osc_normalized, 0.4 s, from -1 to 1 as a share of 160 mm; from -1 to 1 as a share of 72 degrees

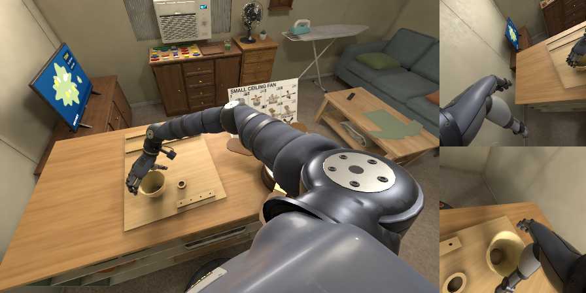R 557 -48 120, 0 0 -100, -16 99 0, 96, tips 15 -29 113, 21 122 113, 4 123 115, -12 123 111, -29 119 90. L 379 332 484, 0 0 -100, -100 0 0, 96, tips 15 12 123, 21 -106 124, 4 -106 125, -13 -107 122, -28 -104 102. Base. Head -40 50. Camera 109 -49 761, 49 -41 -77, -64 -77 0

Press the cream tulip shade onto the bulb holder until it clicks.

[0.010, 0.007, -0.160, 0.000, 0.000, 0.000, -1.00, 0.000, 0.000, 0.000, 0.000, 0.000, 0.000, 0.000, 0.000, 0.000, 0.000, 0.000, 0.000, 0.000, 0.000, 0.000, 0.000, 0.000, 0.000, 0.000, 0.000, 0.000, -1.00, 0.000, 0.000, 0.000, 0.000, 0.000, 0.000, 0.000, 0.000, 0.000, 0.000, 0.000, 0.000, 0.000, 0.000, 0.000, 0.000, 0.000, 0.000, 0.000, 0.000]
